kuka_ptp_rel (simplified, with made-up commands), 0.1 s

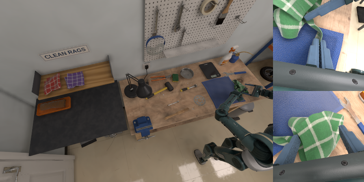R joints 68 66 -100 107 -165 19 -158, 535 -244 38, 73 38 -57, 68 -46 57, 79. L joints 61 6 -83 69 86 -43 -35, 476 -167 6, 4 -71 -70, -100 -5 0, 2. Torso joints 473. Base. Camera 169 933 1218, 47 -8 -88, -24 -97 -4

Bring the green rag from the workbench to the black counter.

R: PTP_REL {A1 0.20, A2 0.13, A3 -0.17, A4 -0.02, A5 0.21, A6 -0.17, A7 -0.14}
L: GRIP(0.1)
